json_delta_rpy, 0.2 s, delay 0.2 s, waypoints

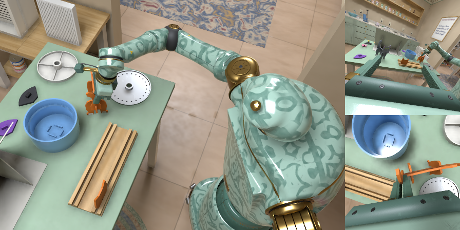R 584 -324 133, 32 1 -95, 4 -100 1, 5. L 335 367 287, 74 -67 -7, -66 -74 13, 110. Base. Camera 515 379 1112, -16 -52 -84, -98 17 9

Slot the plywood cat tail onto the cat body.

{"right": {"position": {"x": 0.0, "y": -0.4, "z": -3.5}, "grip": 0.00}, "left": {"position": {"x": -0.1, "y": 0.1, "z": 0.0}}, "base": {"forward": 0.3, "left": 0.2, "turn_left": 0.0}}
